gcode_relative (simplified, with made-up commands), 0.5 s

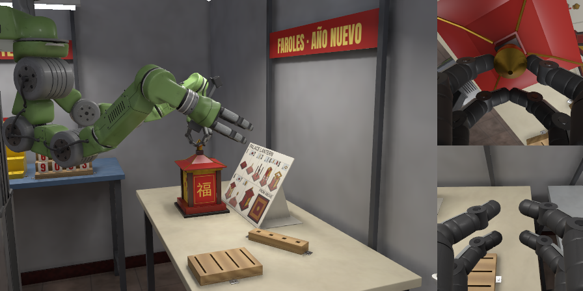R 547 -448 435, 87 0 -50, 0 -100 0, 18, tips 18 -17 147, 18 17 146, -18 17 146, -18 -17 147. L 647 256 294, 0 1 -100, 85 -53 0, 27, tips 19 21 146, 18 -22 146, -18 -6 141, -18 6 141. Base. Camera 136 -1402 576, 34 93 -17, 94 -34 -2

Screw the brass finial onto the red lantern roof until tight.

T1 G91 G1 X0.0 Y0.0 Z0.0 A0.0 B0.0 C0.0 S17.6
T2 G91 G1 X0.0 Y0.0 Z0.0 A0.0 B0.0 C0.0 S43.3
T2 M100 (thumb) 0.0 9.5 0.8
T2 M100 (index) 0.0 -8.3 -0.4
T2 M100 (middle) 0.0 -18.7 3.6
T2 M100 (ring) 0.0 19.9 3.6
